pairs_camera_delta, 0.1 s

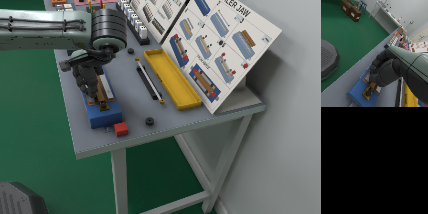R -201 -50 746, -6 73 68, -56 -59 58, 13, tips 19 41 148, 31 73 149, 8 73 149, -13 52 68. Base. Camera 1361, 7 -73 -68

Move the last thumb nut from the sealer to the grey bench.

position x=+0 y=-1 z=-1 rotation rx=+0.3 ry=-10.2 rz=-8.1 grip=-13 thumb thumb_x=+3 thumb_y=+24 thumb_z=-9 index index_x=-2 index_y=-13 index_z=-4 middle middle_x=+0 middle_y=-10 middle_z=-4 ring ring_x=+0 ring_y=+0 ring_z=+0 | base forward=+0 left=+0 turn_left=+0.0
